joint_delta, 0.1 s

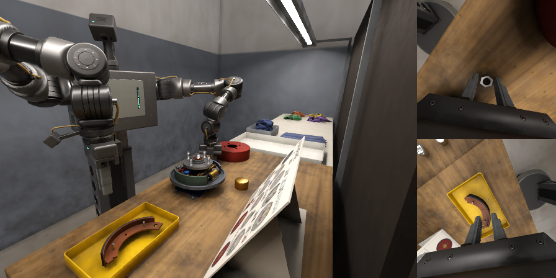R joints 114 26 -117 97 -72 19 72, 550 -225 172, 0 0 -100, -100 5 0, 22. L joints 97 47 -123 128 -65 -13 121, 386 313 14, 0 0 -100, 71 70 0, 35. Torso joints 751. Base. Camera 1039 -355 425, -68 68 -27, 70 71 2

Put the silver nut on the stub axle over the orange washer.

R500500500499500500500500 L499500500502500494502465 B500500500
